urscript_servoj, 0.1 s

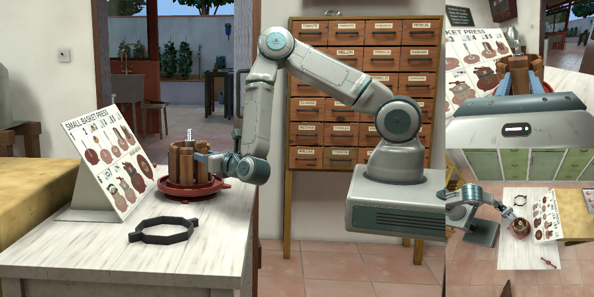R joints 4 57 31 124 44 -107 160, 600 34 137, 84 -55 1, -55 -84 0, 37. Torso joints 517. Base. Camera 103 1340 456, 31 -93 -21, -95 -32 0
servoj([0.0644, 0.9889, 0.5392, 2.1717, 0.7680, -1.8641, 2.7962])
rq_move(170)
set_torso([0.517])
set_base([0.000, 0.000, 0.0000])

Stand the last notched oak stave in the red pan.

servoj([0.0605, 1.0049, 0.5329, 2.1652, 0.7626, -1.8700, 2.8021])
rq_move(193)
set_base([0.000, 0.000, 0.0003])
